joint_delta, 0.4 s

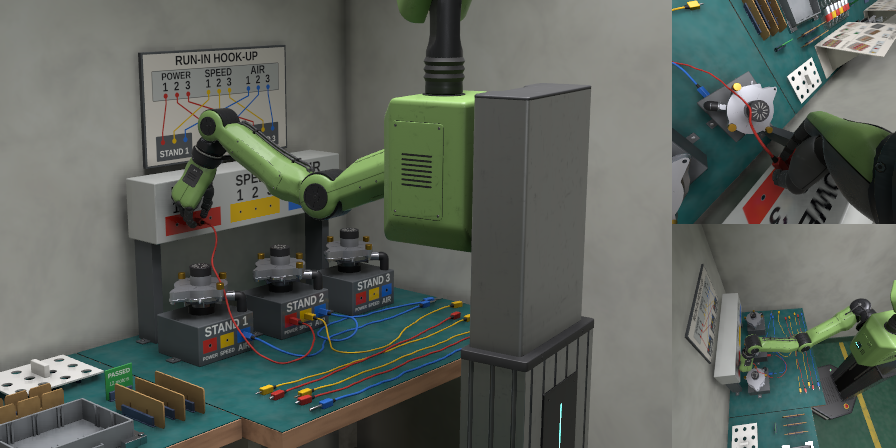R joints 61 -6 60 -96 -91, 719 -136 270, 40 -53 -75, 16 84 -51, 7, tips 16 32 123, 15 63 125, 6 44 63, -10 42 55. Torso joints 714. Base. Camera -798 1504 733, 56 -80 -21, -82 -58 -1

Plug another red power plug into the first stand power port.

R445484642458443501t500499501i500500500m500499504r500499505 B500500500
